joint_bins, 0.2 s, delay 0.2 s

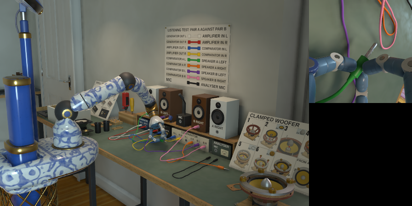R joints 21 62 40 79 109 -86 25, 569 -127 64, -17 -62 -76, -94 -13 32, 11, tips 0 -15 133, 10 6 129, -12 9 133. Torso joints 527. Base. Camera -592 -1452 642, 63 75 -20, 77 -64 0

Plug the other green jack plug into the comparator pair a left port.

131 122 127 144 112 143 119 1 128 128 128 128 128 128 128 128 128 128 128 128 128
